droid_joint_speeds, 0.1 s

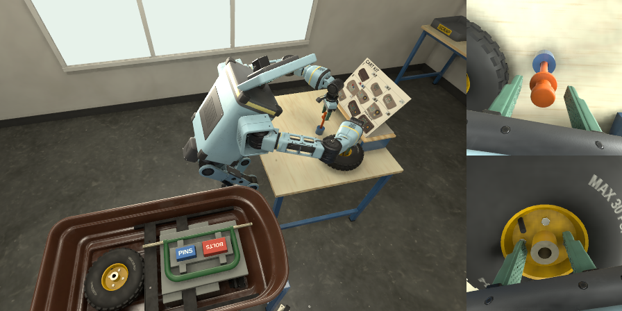R joints 119 30 -97 70 91 -81 -2, 631 -217 62, 0 0 -100, -67 74 1, 52. L joints 129 4 -97 63 100 -87 47, 599 2 156, 0 -1 -100, 18 98 -1, 60. Torso joints 326. Base. Camera -229 -1058 1227, 14 62 -77, 98 -22 0

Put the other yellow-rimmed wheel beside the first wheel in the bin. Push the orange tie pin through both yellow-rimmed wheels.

[0.00, 0.00, 0.00, 0.00, 0.00, 0.00, 0.00, 0.89, 0.00, -0.01, 0.00, -0.02, 0.00, 0.00, -0.01, 0.82, 0.000, 0.000, 0.000, 0.00]
